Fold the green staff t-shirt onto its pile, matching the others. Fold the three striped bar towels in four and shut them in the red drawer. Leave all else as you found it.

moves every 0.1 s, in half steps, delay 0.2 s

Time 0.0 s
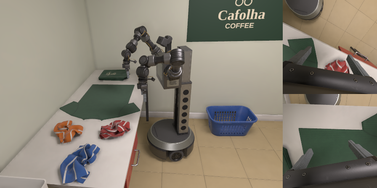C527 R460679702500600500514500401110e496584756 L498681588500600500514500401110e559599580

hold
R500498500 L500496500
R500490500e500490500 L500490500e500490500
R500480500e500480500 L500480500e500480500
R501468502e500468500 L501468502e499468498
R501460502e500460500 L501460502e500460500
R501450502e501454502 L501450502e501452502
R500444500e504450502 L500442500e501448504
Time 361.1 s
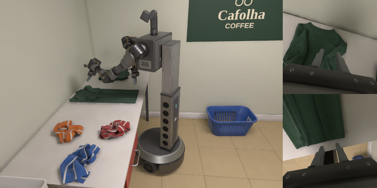C527 R478700697501600500514500599036e460607750 L356691715447585506508499600036e421662656

L527476579513514505500e483472517
R500500500 L535474590515514507500e483470522
L545474594515516507500e482464523
L554478597515520504500e483460524
L563484592513522501500e481456526
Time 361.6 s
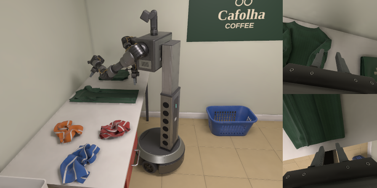C527 R478700697501600500514500599036e460607750 L365684737444580522522488597036e417654660

L570494585510522497500e481452528
L575504574508520494500e480448527
L573518558504518492500e481446526
L571528541500516490500e482444523
L563538519494514487500e483444522
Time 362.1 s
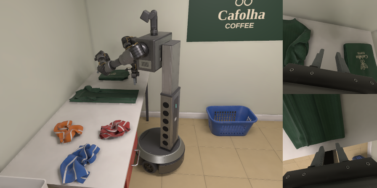C527 R478699697501600500514500599036e460607750 L381685755450579536536481591036e412642667

L552546497489508488500e485442520
L537550476485504489500e486442518
L524552458482498488500e486444515
L508550443479494488500e488444514
L496544432476490490500e490448510
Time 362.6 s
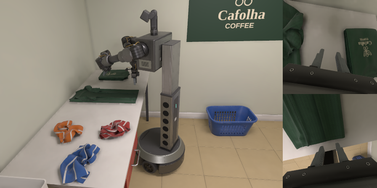C527 R478700697501600500514500599036e460607750 L392696753460586531539486591036e408629672

L483536421475486493500e491450509
L476530419477482495500e493452507
L469522419479482498500e492456503
L467514423480482500500e496458508
L467508430483482500500e497468507
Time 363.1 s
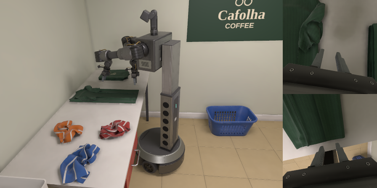C527 R478700697501600500514500599036e460607750 L387705732462592507526504596036e406617673

L471502442486484500500e498474504
L478500452488486501500e498480501
L484498464491490501500e500484503
L490498480
L495498493498498501500
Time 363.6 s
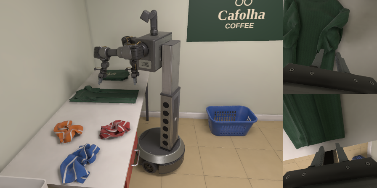C527 R478700697501600500514500599036e460607750 L381706720461592493514514598036e405610674

hold
hold
hold
B501500500
B509500500
B524500500
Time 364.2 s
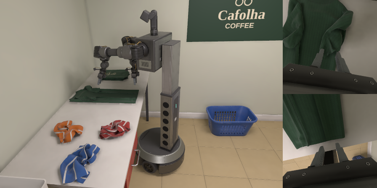C527 R478700697501600500514500599036e460607750 L381706720461592492514514598036e405610674

B540500499
B552500499
B558500499
B558500499
L503498498 B553500499
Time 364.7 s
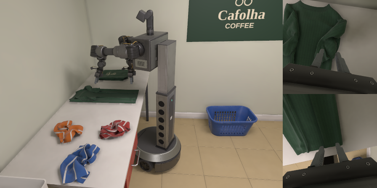C527 R463699706500600500514500599036e443607761 L366706729461592493514514598036e387610685

B543500499
B530500500
B514500500
hold
hold
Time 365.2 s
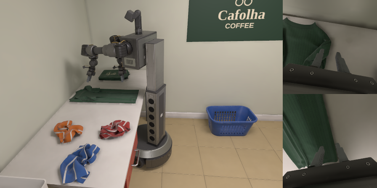C527 R443700719501600500514500599036e426607771 L346707741462592492514514598036e371610695

hold
hold
hold
hold
hold
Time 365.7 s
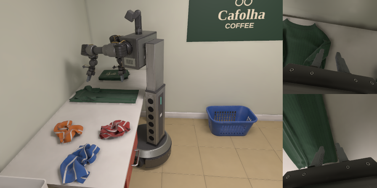C527 R444699718501600500514500599036e426607771 L347706741461592493514514598036e371610695

hold
hold
hold
L493516500500500500503
L486532498500500500508
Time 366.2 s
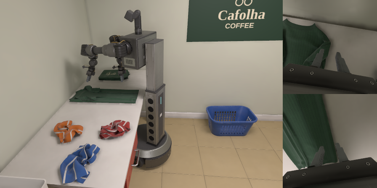C527 R444699718501600500514500599036e426607771 L347706741461592493514514598036e371610695

L482552496
L481564494500500500504
L484572492
L489566491
L493552493
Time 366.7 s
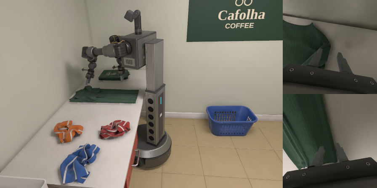C527 R444699718501600500514500599036e426607771 L343719739461592492514514598046e373619696

L497536495
L499518498
hold
hold
hold
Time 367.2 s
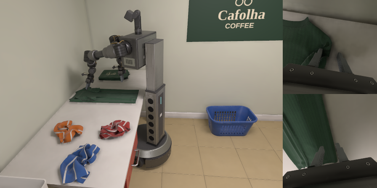C527 R444699718500600500514500599036e426607771 L342726738461592493514514598046e375625696

L500506497500500500495
L501506494500500500490
L500506493
L499506491499500498495
L499506488
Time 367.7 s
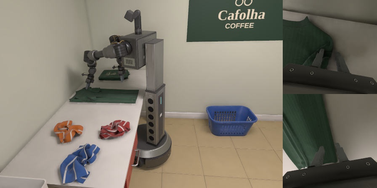C527 R444700718501600500514500599036e426607771 L342726738461592493514513598036e374625695

L499504488499500498495
L500504490
L500506493500500500495
L499506491
L500506493500500500494
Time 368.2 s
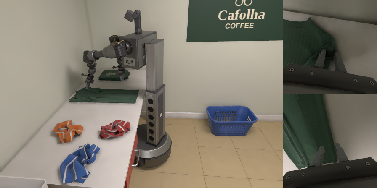C527 R444700718501600500514500599036e426607771 L341726736461592492514514598021e373625694

L499506491
L500508493502500499495
L499508491
L499508491500498497497
L499508488
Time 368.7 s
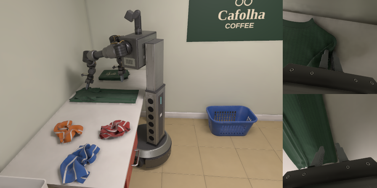C527 R444699718500600500514500599036e426607771 L341726735460592493514514598010e372624692

L499510491499500498495
L500508493
hold
hold
hold
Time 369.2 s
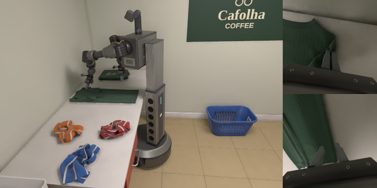C527 R444699718500600500514500599036e426607771 L341726733461592493514514598003e372624691

hold
L501498494497500500500
L500486493493500500500
L497478490491500501500
L498474487487500502500
L498482480487500502500
L497494475487500502500
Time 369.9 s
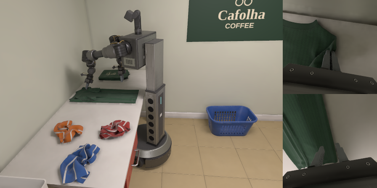C527 R443700718501600500514500599036e426607771 L341723732461591489514518597003e372622692

L493502473488500501500
L495506479493500500500
L496504488496500501500
hold
L502500499
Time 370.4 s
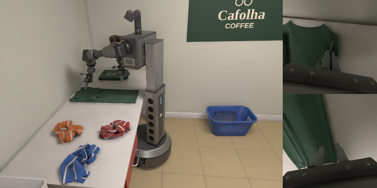C527 R444700718501600500514500599036e426607771 L340723726460589480514527595003e372622693

L502500499
hold
hold
hold
hold
hold
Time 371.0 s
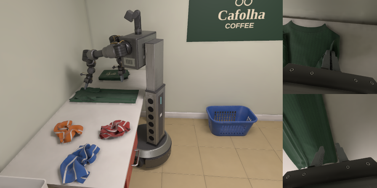C527 R444699718501600500514500599036e426607771 L340723726459589480514528595003e372622693

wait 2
L498500494
L498502487
L497504482
L499504481
L500504483
L498502484
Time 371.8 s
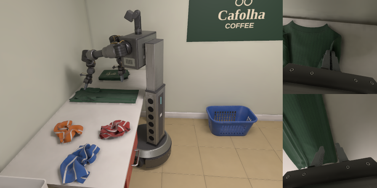C527 R444699718501600500514500599036e426607771 L339723723459589480514527595003e371622691

hold
L499500496500498500500
hold
hold
hold
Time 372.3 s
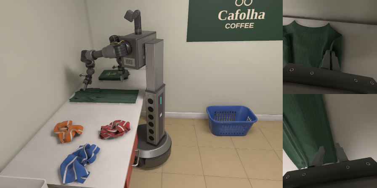C527 R444700718501600500514500599036e426607771 L339724721459589480513527595003e370622689

hold
hold
L500500500500502500515
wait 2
L500500497
L500500490e497492500
L499498481e494492495
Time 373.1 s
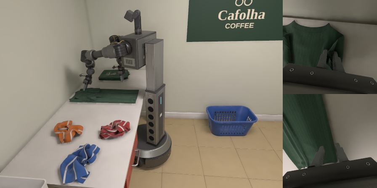C527 R444700718501600500514500599036e426607771 L339724721459589480514527595018e370622689

L497498475e489492481
L495496469
L494494467
L495492472
L497494482
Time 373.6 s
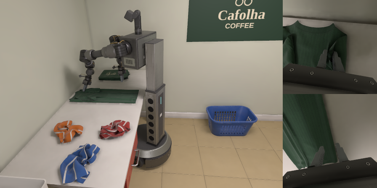C527 R444700718501600500514500599036e426607771 L338723715459589480514527595018e367620684

hold
hold
hold
hold
L504486495504500499503
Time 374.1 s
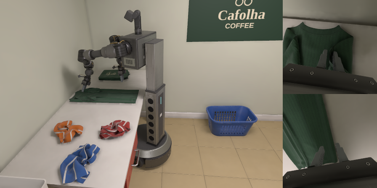C527 R444700718501600500514500599036e426607771 L338722712459589480514527595018e366619682

L507470490509500499508
L512450482513498498500
L517440476517498496503
L526432471518500494500
L535430470517500496503
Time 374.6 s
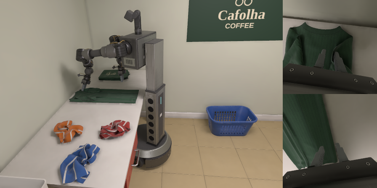C527 R444700718501600500514500599036e426607771 L339716710460591486513521597029e362612671

L542428470514500495500
L546430472514500495500
L549440475513500494500e495456445
L547448476511498495503e499458457
L539462482508498497500e501470470
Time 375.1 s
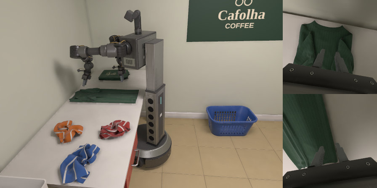C527 R444700718501600500514500599036e426607771 L350697702464593500514505599032e359600653

L528474487505500497500
L515488494
hold
L500500500500500500500
hold
